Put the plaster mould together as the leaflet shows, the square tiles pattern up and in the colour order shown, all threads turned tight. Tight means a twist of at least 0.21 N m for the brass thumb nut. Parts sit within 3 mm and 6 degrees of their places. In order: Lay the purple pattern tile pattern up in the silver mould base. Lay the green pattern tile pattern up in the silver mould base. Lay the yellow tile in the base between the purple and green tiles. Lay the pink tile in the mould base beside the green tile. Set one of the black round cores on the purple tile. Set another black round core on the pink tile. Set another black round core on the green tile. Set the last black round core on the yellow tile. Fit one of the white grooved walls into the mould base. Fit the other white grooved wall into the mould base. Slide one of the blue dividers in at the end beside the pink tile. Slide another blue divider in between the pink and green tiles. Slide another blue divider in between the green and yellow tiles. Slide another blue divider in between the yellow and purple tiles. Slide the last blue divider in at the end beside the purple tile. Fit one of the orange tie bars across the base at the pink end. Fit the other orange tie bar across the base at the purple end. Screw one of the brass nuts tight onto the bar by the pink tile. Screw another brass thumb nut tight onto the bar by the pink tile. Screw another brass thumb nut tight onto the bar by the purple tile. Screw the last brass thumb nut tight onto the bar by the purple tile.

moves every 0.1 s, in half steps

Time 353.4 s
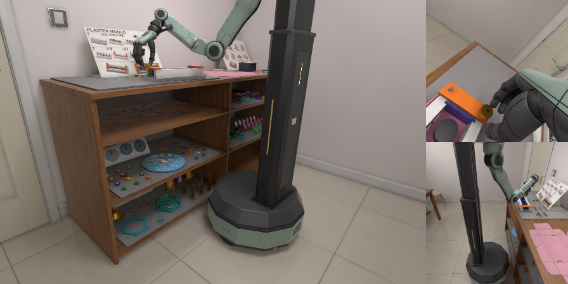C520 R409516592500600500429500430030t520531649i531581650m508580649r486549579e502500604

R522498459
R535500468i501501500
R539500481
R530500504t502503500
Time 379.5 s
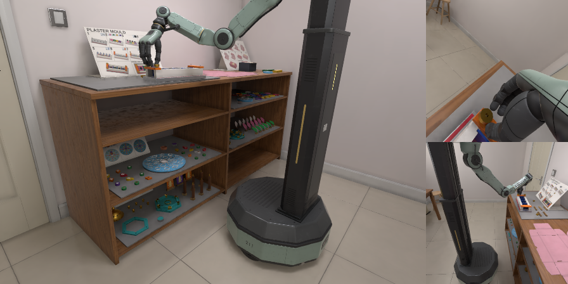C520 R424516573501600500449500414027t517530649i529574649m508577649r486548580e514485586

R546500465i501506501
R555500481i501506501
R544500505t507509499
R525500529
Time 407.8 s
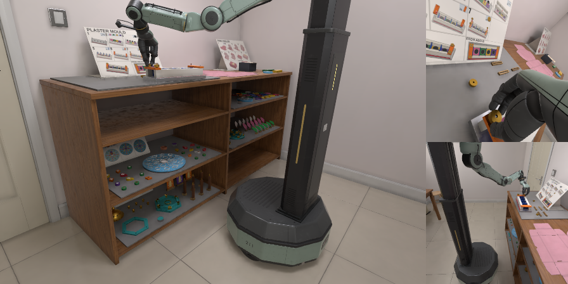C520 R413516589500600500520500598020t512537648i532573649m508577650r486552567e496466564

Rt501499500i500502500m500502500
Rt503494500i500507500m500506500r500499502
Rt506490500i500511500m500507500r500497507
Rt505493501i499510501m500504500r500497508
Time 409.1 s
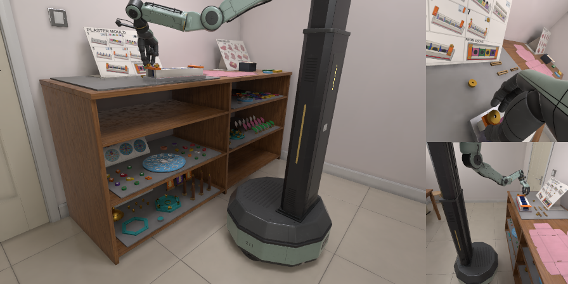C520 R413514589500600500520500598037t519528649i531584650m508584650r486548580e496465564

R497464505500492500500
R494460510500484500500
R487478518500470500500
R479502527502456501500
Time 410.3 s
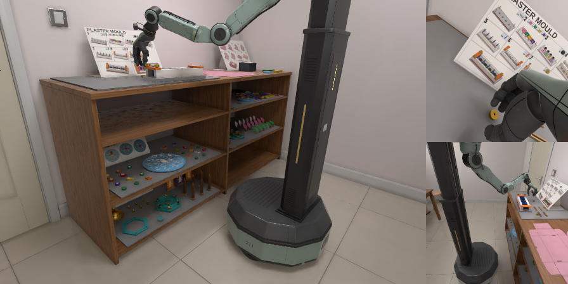C520 R400518605500600501427499568037t519528649i531584650m508584650r486548580e508481577

R490514522498444503500
R495510520498444503500
R497510521497444501500
R497510521498446499500
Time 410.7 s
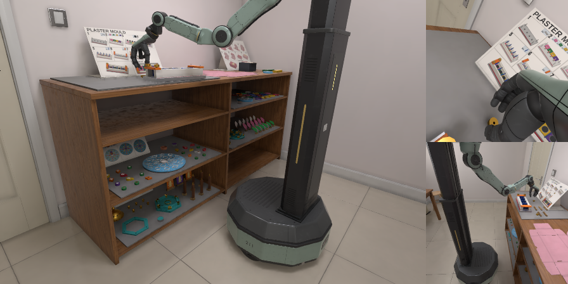C520 R399520610499600500405499531037t519528649i531584650m508584650r486548580e511483585

R497508524498446499500
R496510526498444499500
R496508526497448501500
R498508522497456501500
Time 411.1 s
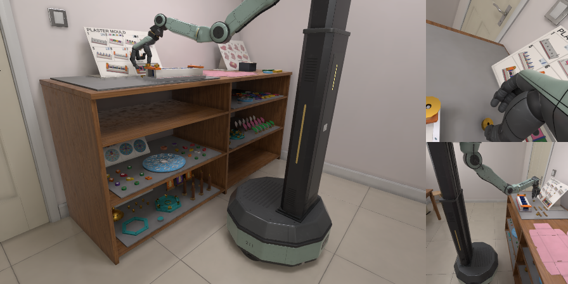C520 R398522615500600500400500492037t519528649i531584650m508584650r486548580e509478594

R499506518500466500500
R497504512500476500500
R500502504500486500500
R501500503
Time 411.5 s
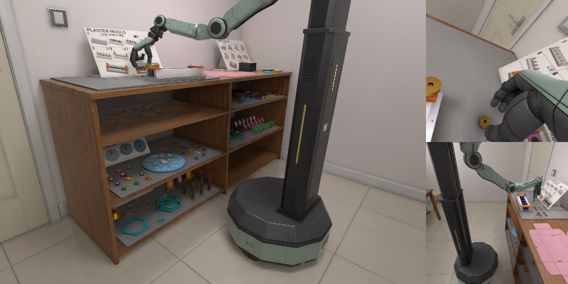C520 R398523617500600501403500476037t519528649i531584650m508584650r486548580e506473599

hold
hold
R500510500
R501522498497500501500
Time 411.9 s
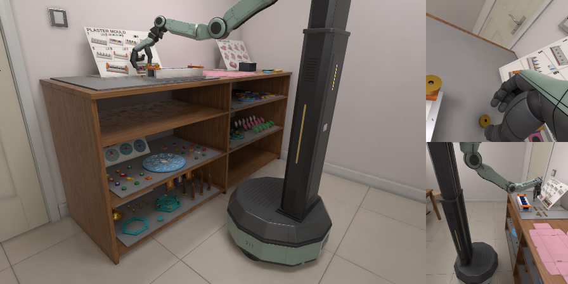C520 R398524617500600500403500476037t519528649i531584650m508584650r486548580e506473599

R501528498
R501532498
R498530499
R500526500
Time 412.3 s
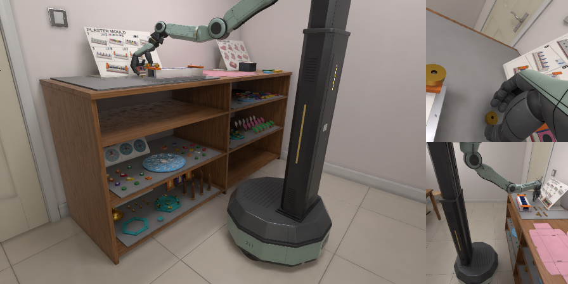C520 R398531617500600499403500476037t519528649i531584650m508584650r486548580e506473599

R500520500
R501516498
R500506500
hold
hold
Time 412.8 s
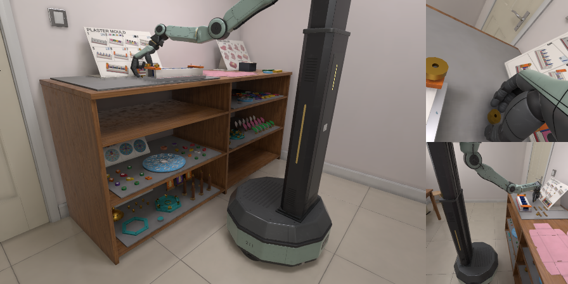C520 R398533617500600499403500476037t519528649i531584650m508584650r486548580e506473599

Rt500505500i500496500m500496500
Rt500506500i500494500m500494500
Rt500506500i500494500
Rt500505500i500494500m500494500
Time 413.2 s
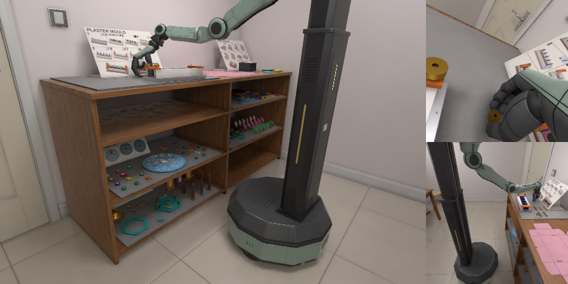C520 R398534617500600499403500476025t519534649i531577650m508578650r486548580e506473599

Rt500505500i500494500m500494500
Rt500505500i500494500m500494500
Rt500503499i500498499m500498499
Rt501508497i499497498m500497497r500500498
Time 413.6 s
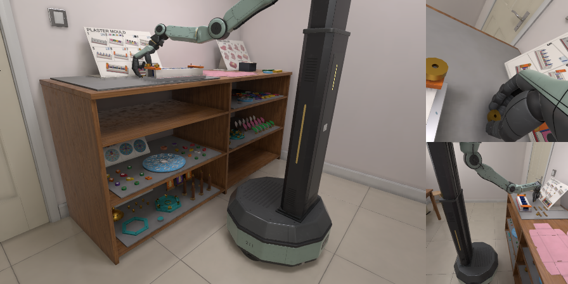C520 R398533617500600499403500476021t519535649i531574650m508575651r486548580e506473599

Rt502514496i499495498m500495497r500500496
R500500500t502514496m500494497
Rt501509498i499496499m500496499r500500496
Rr500500497
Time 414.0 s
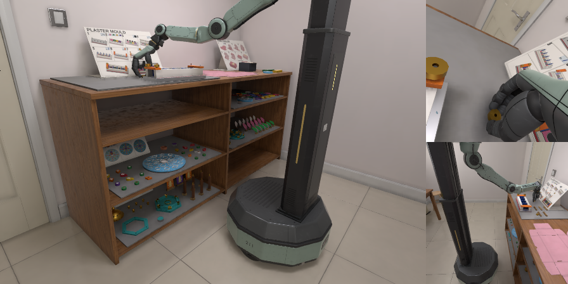C520 R398534617500600499403500476019t519537649i531574650m508576650r486549575e506473599

Rr500500497
Rm500495498r500501497
hold
R500494500r500501497
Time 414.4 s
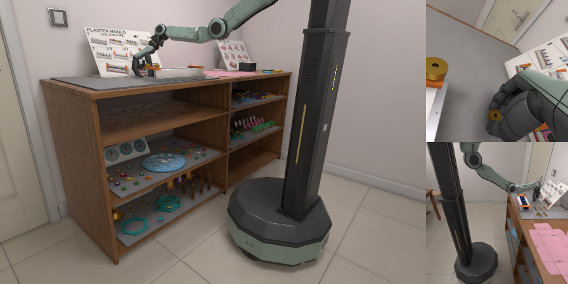C520 R398534617500600499403500476019t519537649i531574650m508576650r486549571e506473599

R500484500
R502468501r500501497
R503452502
R519448507
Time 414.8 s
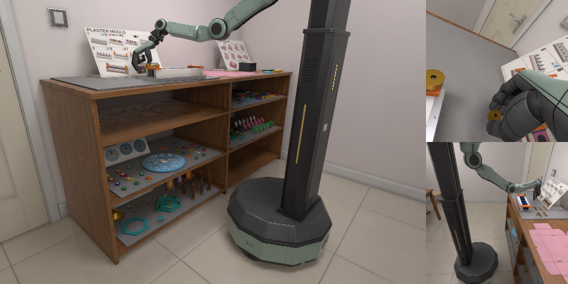C520 R398525617500600500403500476019t519537649i531574650m508576650r486551568e507474599

R545456515
R564464522t501511497i499495498m500494498r500501500
R575466526498498499500t501512497i499494498
R582466530t501513497
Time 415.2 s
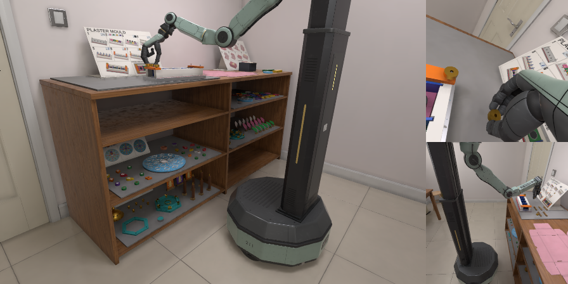C520 R413517622499600499403499475019t519537649i531574650m508575650r486551568e516483600

R587466530
R587464530
R585462529m499493497
R584464531
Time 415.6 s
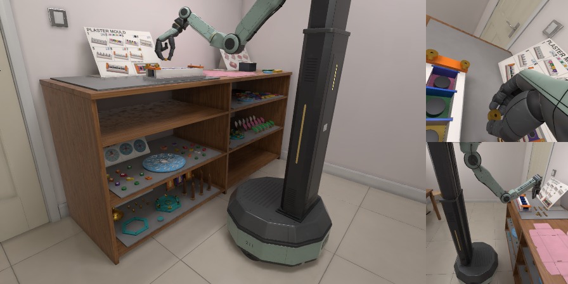C520 R432509628499600500403498476019t519537649i531574650m508575650r486551568e526491603

R588472531
R590484532
R590498532
R587510530
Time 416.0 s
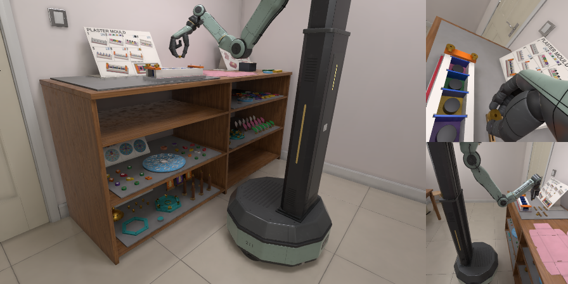C520 R452506635499600499403499476019t519537649i531574650m508575650r486551568e536496605

R577518527
R563520523
R546518516499498497500
R532514512
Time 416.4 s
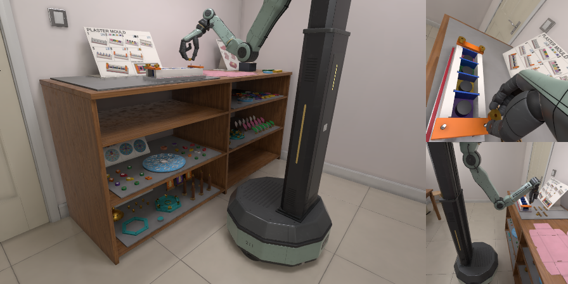C520 R464510639499600499403499475019t519537649i531574650m508575650r486551568e545501605

R518508506
hold
hold
hold
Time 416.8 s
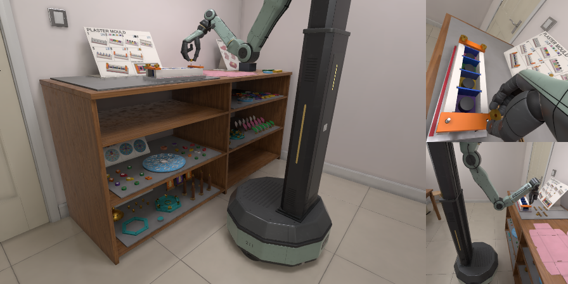C520 R466511640500600499403500475019t519537649i531574650m508575650r486551568e546501605

R497502501
R496502502
R498504503
R499508502
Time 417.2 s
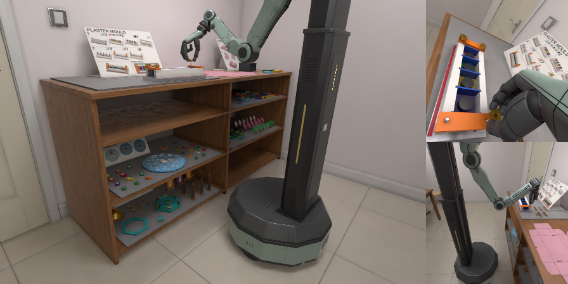C520 R465511640500600499403500475019t519537649i531574650m508575650r486551568e546501605

R501512498
R501512498
R500510500
R500510500
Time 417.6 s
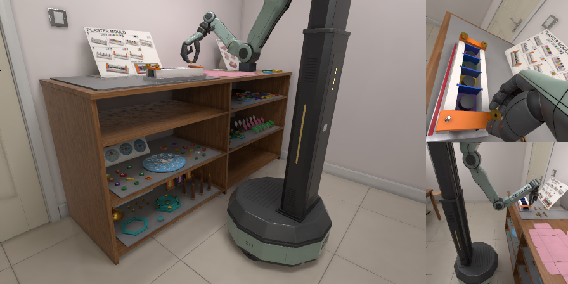C520 R465514640500600499403500475019t519537649i531574650m508575650r486551568e547502604

R500512500
R500512500
hold
Rt501513496m500495498
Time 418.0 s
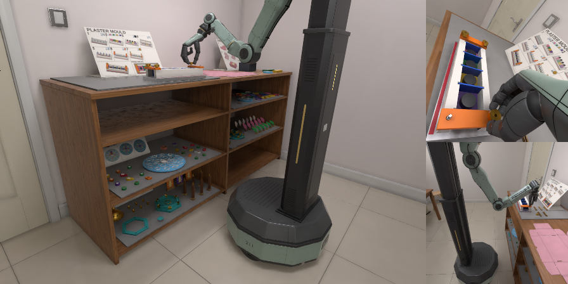C520 R465515640500600499403500475019t519537649i531574650m508575649r486551568e548502604

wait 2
Rt500508498i500496499m500497499
Rt500502500i500499500m500499500
Rt500499500i500501500m500501500
hold
Rt500499500i500501500m500501500
Ri500501500m500501500
Rt500497500i500504500m500504500
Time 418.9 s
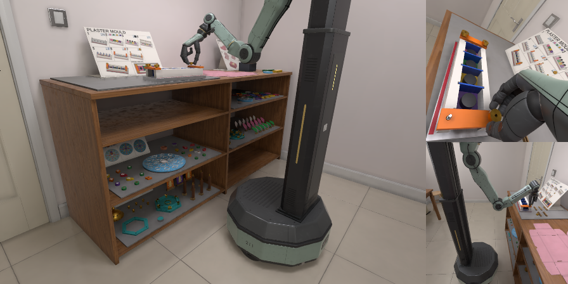C520 R465516640500600499403500475023t519534649i531576650m508577650r486551568e548502603

Rt500495500i500505500m500505500r500498504
Rt501497500m500503500r500497507
Ri500502500r500497508
Rr500499507
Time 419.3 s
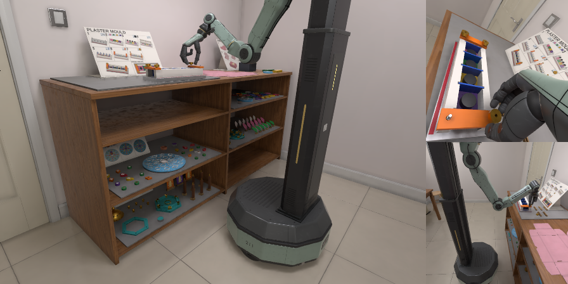C520 R465516640500600499403500475031t520531649i531580650m508581650r486548576e548502603

hold
R494500499i500501500r500500503
R478500494
R473500486r500500501
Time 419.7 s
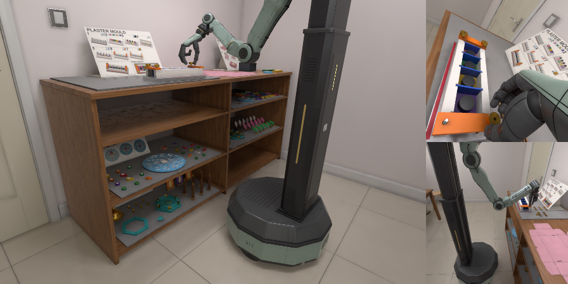C520 R463516639500600499403500475037t519525650i531581650m508581650r486548580e547502604

R497500470t500503499
R521500464t501509499
R536500479t501510499m501500500
R538500506t500503500
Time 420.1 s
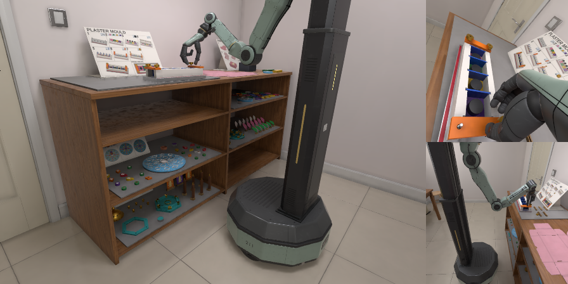C520 R467515635500600500403500475029t520533649i531581650m508581650r486548580e550504600

R525502536
R508502553t500498500
R486502559m498494499
R473502549m498489498
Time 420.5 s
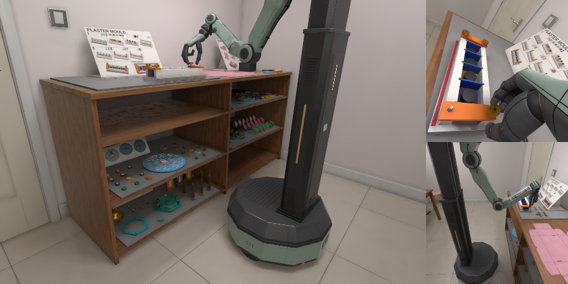C520 R467515644500600499403499474034t519531649i532586651m508583650r486548580e549502605

R466502526i498494499
R465500496i498494499m500499499
R473498463i499498500m500501500
R490498446502502501500i500500501
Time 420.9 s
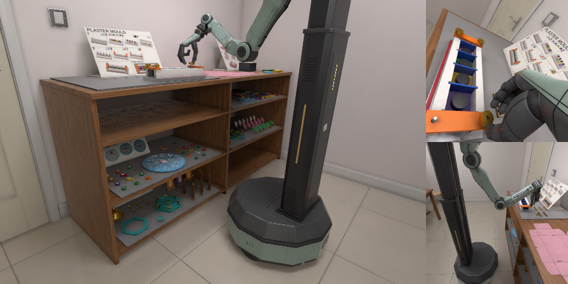C520 R461516642500600499403500475033t515528649i530580650m508580650r486548580e545500606

R515500444i500501500
R531500451t508506500
R537500473t508510499
R535502504t503504500
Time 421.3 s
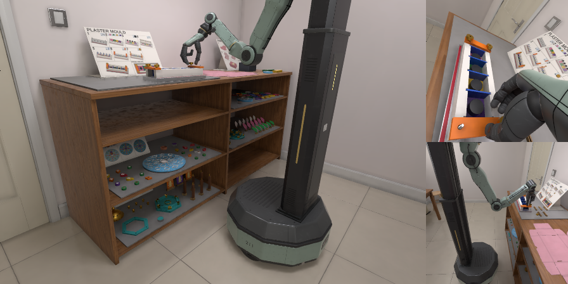C520 R467515634499600500403499475030t520532648i530581650m508581650r486548580e550504600

R524502538t500501500
R509502556t499499500
R488502560
R473504549t499499500i500499500m500490498
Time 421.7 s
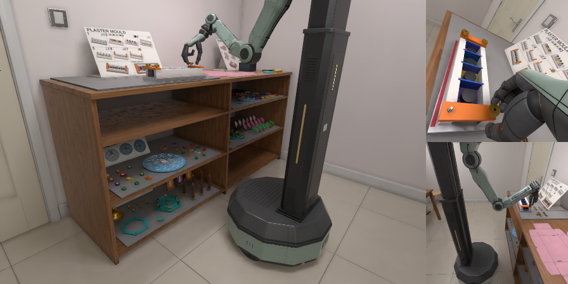C520 R467515644499600499403499475034t520531649i531586650m508582650r486548580e549502604

R466502526i499494499
R465500496i499494499m500500499
R475498464i500499500m500501500
R492498447
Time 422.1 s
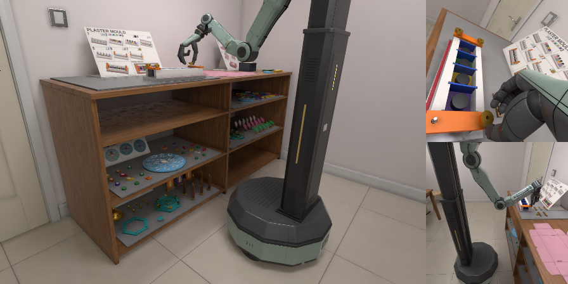C520 R461516642500600499403500475034t515528649i530580650m508581649r486548580e545500606

R514500445
R530500453t508506500
R537500473t508510499
R535500504t503504499
